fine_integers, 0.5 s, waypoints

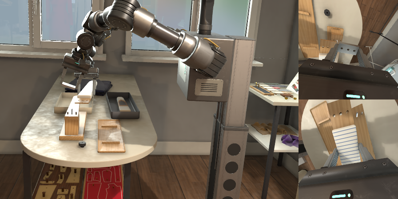R 584 -69 194, -3 32 -95, 100 -4 -4, 61. L 637 93 272, 33 -10 -94, 94 9 32, 57. Base. Camera 383 1603 614, -6 -97 -25, -100 5 6
58359,-6893,19428,-20774,-19871,-2902,6100,63708,9326,27201,19172,20683,2173,5688,0,0,0

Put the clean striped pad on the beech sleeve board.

58359,-6893,17028,-19437,-21059,-3444,4976,63696,9398,27195,19168,20681,2179,4676,-16,0,-1
